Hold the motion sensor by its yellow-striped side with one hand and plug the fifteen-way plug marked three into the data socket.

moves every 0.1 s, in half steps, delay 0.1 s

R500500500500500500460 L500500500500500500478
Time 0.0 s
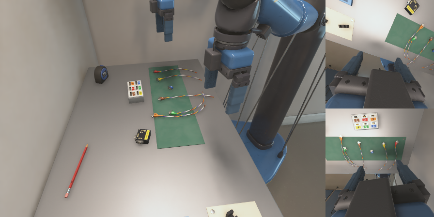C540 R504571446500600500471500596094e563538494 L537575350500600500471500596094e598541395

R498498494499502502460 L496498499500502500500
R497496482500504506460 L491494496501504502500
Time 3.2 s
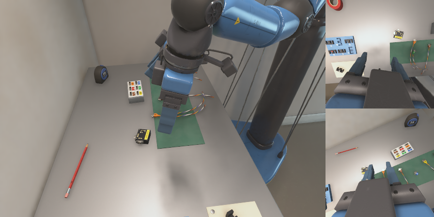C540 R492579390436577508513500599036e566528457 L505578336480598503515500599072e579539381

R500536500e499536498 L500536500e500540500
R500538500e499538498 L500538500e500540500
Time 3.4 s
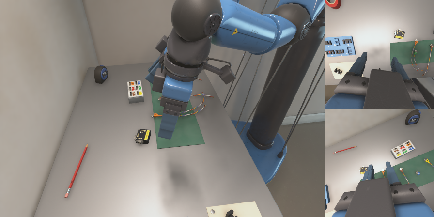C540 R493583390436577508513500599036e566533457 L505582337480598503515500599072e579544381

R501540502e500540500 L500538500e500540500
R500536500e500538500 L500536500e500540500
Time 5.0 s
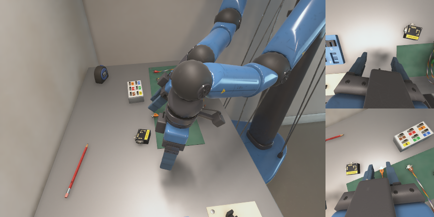C540 R492611390436577508513500599036e566563457 L505609336480598503515500599072e578574381

hold
hold
R502506499
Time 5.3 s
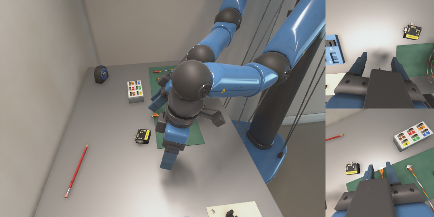C540 R493611390436577508513500599036e566563457 L505609337480598503515500599072e578574381

R502516499
R502528499
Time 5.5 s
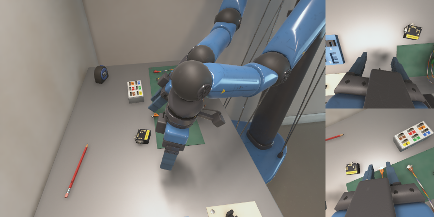C540 R493611390436577508513500599036e566563457 L505610336480598503515500599072e578574381

R502536499
R502536499
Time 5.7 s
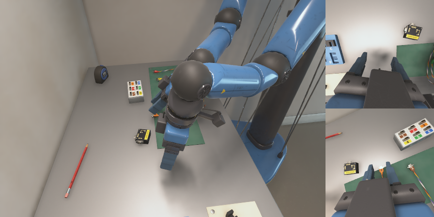C540 R493614390436577508513500599036e566563457 L505609337480598503515500599072e578574381

R501530502500500500464
R501520502
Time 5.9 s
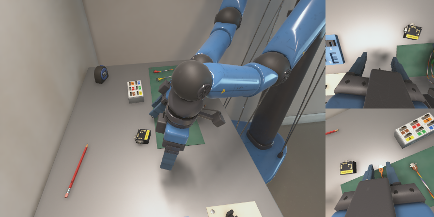C540 R493619390436576508513500599036e566562456 L505609337480598503515500599072e578574381

R500510500
hold
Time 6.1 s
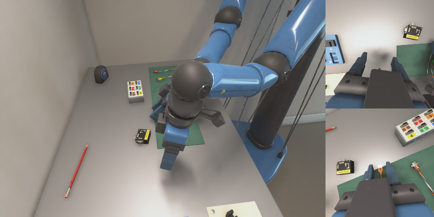C540 R493621390436576508513500599036e565562456 L505610336480598503515500599072e578574381

hold
hold
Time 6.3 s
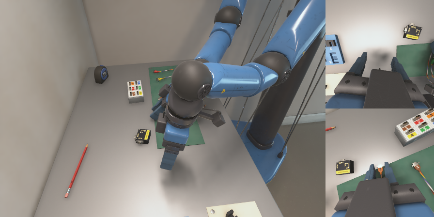C540 R493621390436577508513500599021e565561456 L505609337480598503515500599072e578574381

hold
hold
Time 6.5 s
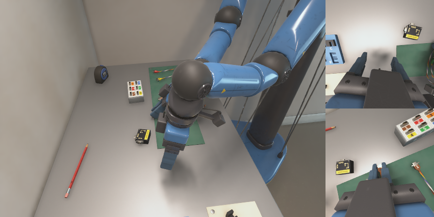C540 R493621390436576508513500599013e565561456 L505609337480598503515500599072e578574381

hold
R500486500
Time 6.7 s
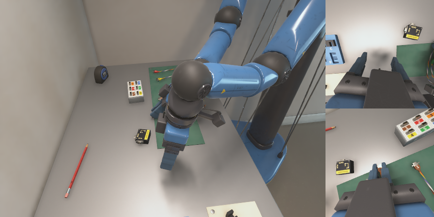C540 R493621390436576508513500599013e565561456 L505609337480598503515500599072e578574381

R500466500
R500440500502498499500
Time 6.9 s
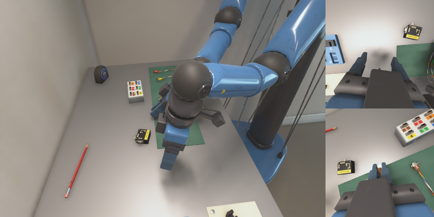C540 R493619390436577508513500599013e566562456 L505610337480598503515500599072e578574381

R499418502502494499500
R497404503502488499500
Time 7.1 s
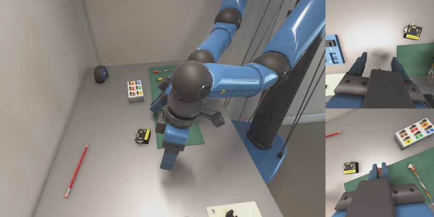C540 R493611390436577507511500599013e566563457 L505610336480598503515500599072e578574381

R495408504506480498500
R493428504508472500500
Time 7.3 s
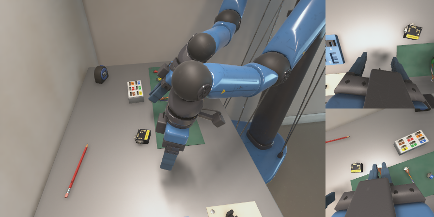C540 R492601390436577504505499600013e566565458 L505609337480598503515500599072e578574381

R491450505508466500500
R491468505508464498500
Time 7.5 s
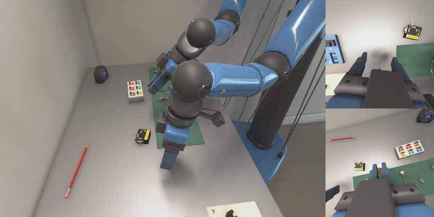C540 R492594391436577499493496600013e566566459 L505609337480598503515500599072e578574381

R490478503508466498500
R490484503508466500500
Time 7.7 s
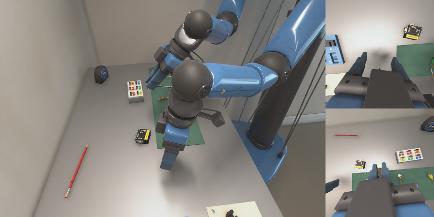C540 R491591391438578492479493598013e565568462 L505610337480598503515500599072e578574381

R493490504508466498500
R495494504508464498500 L497498505
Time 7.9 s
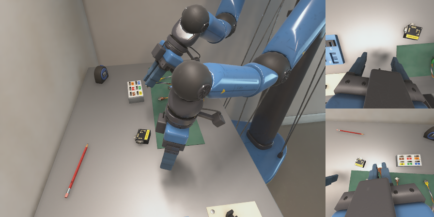C540 R490589391439578487466490594013e564569463 L505610337480598503515500599072e578574381

R493494504506464498500 L495496512
R493496506506466498500 L489494522
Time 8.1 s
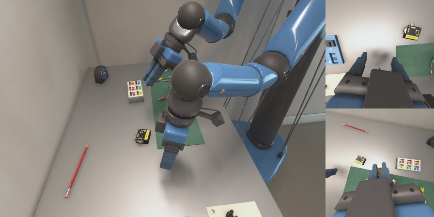C540 R489588392442579481453487588013e563571465 L504609337480598503515500599072e578574381

R493500506508466498500 L484494531
R495500504508466498500 L479494537
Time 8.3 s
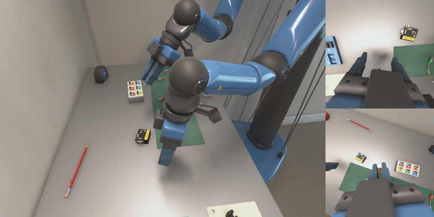C540 R488588392446580475442486580013e562572467 L503609340480598503515500599072e578574382

R495500505508466498500 L479494537
R495502505508464498500 L481494538
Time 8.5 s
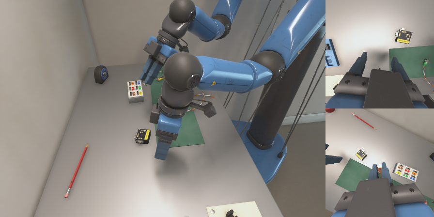C540 R488588393450581471432484572013e561572469 L501608344480598503515500599072e577574384

R495504505508464498500 L481496538
R495504505508466498500 L480496539
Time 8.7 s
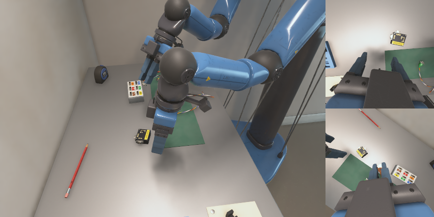C540 R487589393455583467422482561013e559572470 L498608348480598503515500599072e576574386

R495504505508466498500 L479496537
R495506505506464498500 L479500537501502502500
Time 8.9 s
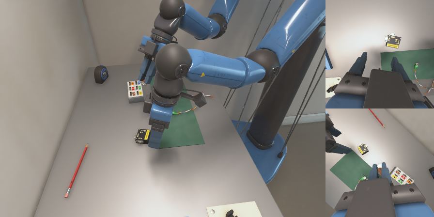C540 R487589394460584464415481549013e557572471 L496607353480598503515500599072e575574388

R496506507506464498500 L479504537
R496506507508466498500 L483506536
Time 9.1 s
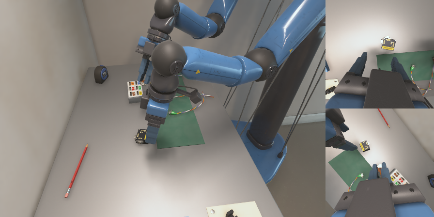C540 R486590395466585460409481536013e555572472 L494608357479598503515500599072e574574390

R496508507508466498500 L485510529
R496508507508466498500 L489514522
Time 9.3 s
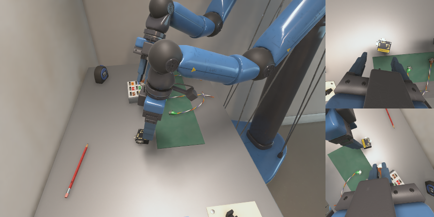C540 R485591395472587459405481523013e553571473 L492608361479598503516500599072e573575391

R496508507508466498500 L495516512
R496508507508466498500 L497512505
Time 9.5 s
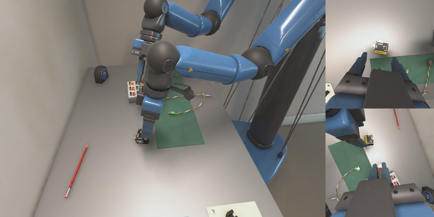C540 R485592396478588458402481510013e551569474 L491610363479598503516500599072e573575393

R498508507506468498500 L499506502
R497504505504478499500 L501502502
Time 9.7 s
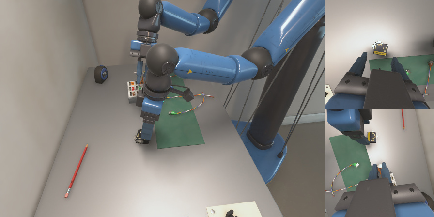C540 R484593397485590458402481496013e548567474 L490611363479598503516500599072e573575393

R499502504504486501500
R501500502
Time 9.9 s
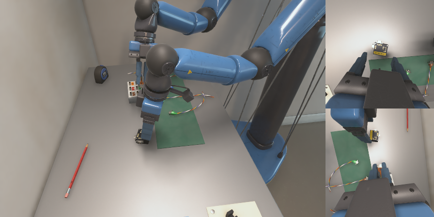C540 R484593397488590458402482489013e547566474 L490612363479598503516500599072e573575393

R500500500500498500500
hold
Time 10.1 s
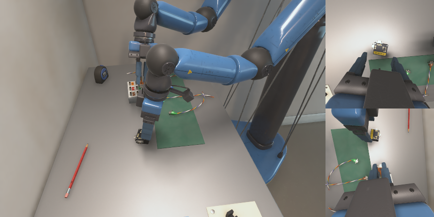C540 R484594397489590459403482487013e546565474 L491612363479598503516500599072e573575393

hold
hold
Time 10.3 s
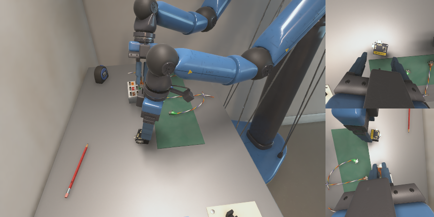C540 R484594397489590459403482486013e546565474 L491612363479598503516500599072e573575393

hold
hold
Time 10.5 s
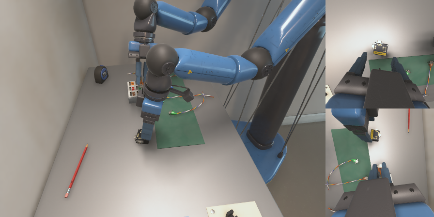C540 R484594397489590459403482486013e546565474 L491612363479598503516500599072e573575393

hold
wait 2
L500506500
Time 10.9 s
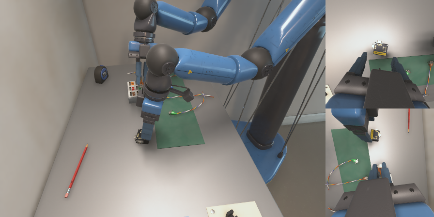C540 R484594397489590459403482487013e546565474 L491612363479598503516500599072e573575393

L500516500
L500530500499498498500
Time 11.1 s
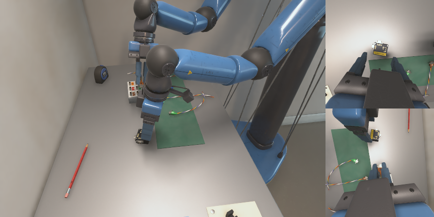C540 R484594397489590459403482487013e546565474 L490613363479598503516500599072e573575393

L500540500
L501538502
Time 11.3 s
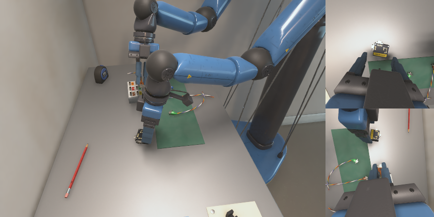C540 R484594397489590459403482487013e546565474 L490617363480598503515500599072e573576394

L501530502501500502460
L500518500501500502460
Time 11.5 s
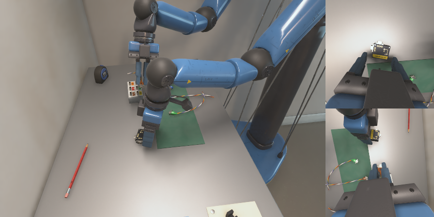C540 R484594397489590459403482487013e546565474 L490621363480598503515500599072e574576394

L502510499500500500460
hold
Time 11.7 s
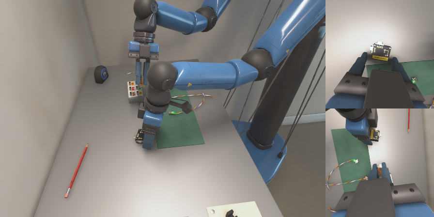C540 R484594397489590459403482487013e546565474 L490623363479598503515500599067e575577394

L500500500500500500460
L500500500500500500460
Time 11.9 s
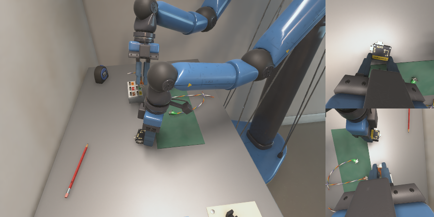C540 R484594397489590459403482487013e546565474 L490623363479598503515500599044e575577394

L500500500500500500490
L500500500500500500490
L500500500500500500490
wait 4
R500500500500498500500 L501486502500502500500
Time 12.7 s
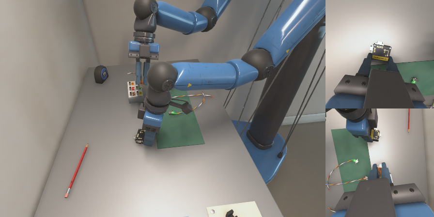C540 R484594397489590459403482487013e546565474 L490623363479598503515500599044e574577394

R498500501500494500500 L502472506499506502500
R496500499498486501500 L501458512498516507500
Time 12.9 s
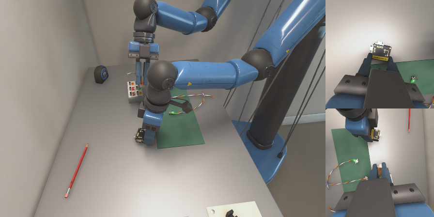C540 R484594397489590459403482485013e546565474 L490621363479598503516500599044e574577394

R496502499498482501500 L501452520498524509500
R496504499498480501500 L501456525497528513500
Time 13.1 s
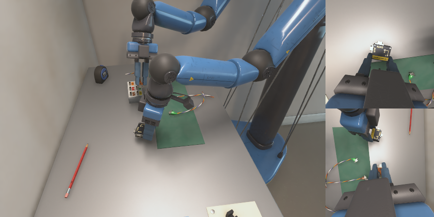C540 R483594397492590457404481479013e545564474 L491616365476597504523502597044e575578395

R496504499498478501500 L499468527497530513500
R495502497496478501500 L501476527497532513500
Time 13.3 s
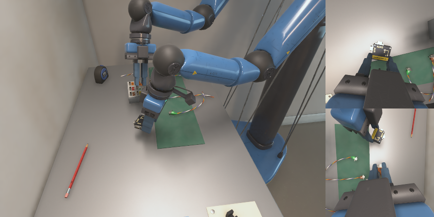C540 R483595397495590456406481472013e544563474 L491612368472596506534504594044e576579395

R495504497496480501500 L501478525497532513500
R496504499498480501500 L501480527497530513500
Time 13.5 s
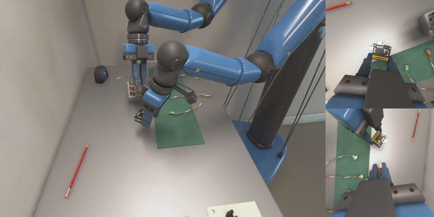C540 R482595397499589455409480464013e542562474 L491609371468594508545507589044e578580396

R496502499498478501500 L501482527497530513500
R494504500498478501500 L501484527497532513500
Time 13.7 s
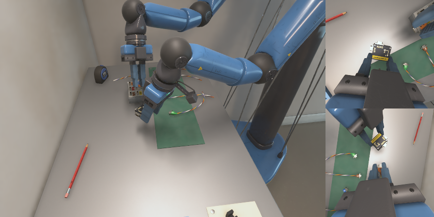C540 R482595396502589454412480457013e541560474 L491607374465593511555511583044e579582397

R496504499496478501500 L501486527497532513500
R496502499496480501500 L503488526497530513500
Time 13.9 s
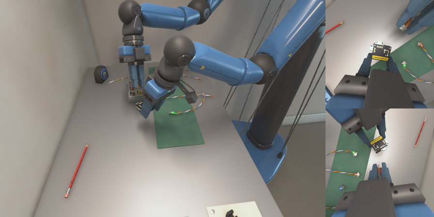C540 R481596396506588454416479450013e539557474 L491605377462591515564515575044e581583398

R494502500498482501500 L502490524497528511500
R496502501500486500500 L501492518498520509500
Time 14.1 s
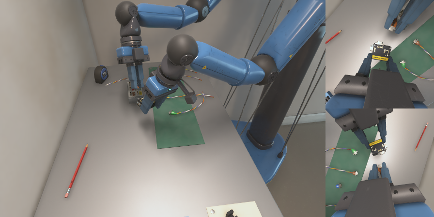C540 R480596396509588453420478444013e538555473 L491604380459589518571519567044e582584398

R500500500500490500500 L501494512500512506500
R500500500 L502496506501506502500
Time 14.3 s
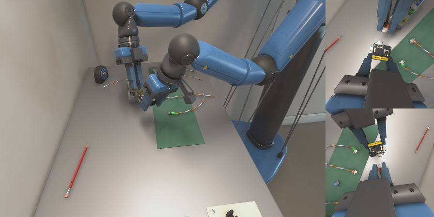C540 R480597396512588454423479440013e536553473 L491604381458588520575522562044e583584399

hold
hold
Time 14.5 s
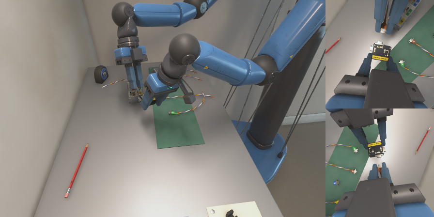C540 R480597396512588454424478439013e535552473 L491603382458588521576522561044e583584399

hold
hold
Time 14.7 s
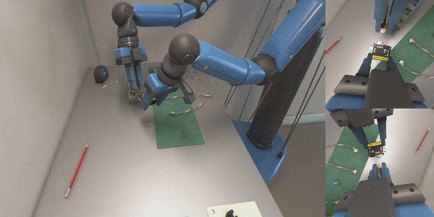C540 R480597396512588454424478439013e535552473 L491603382458588521576522561044e583584399

hold
R503496495500494500500
R508494490502490499500
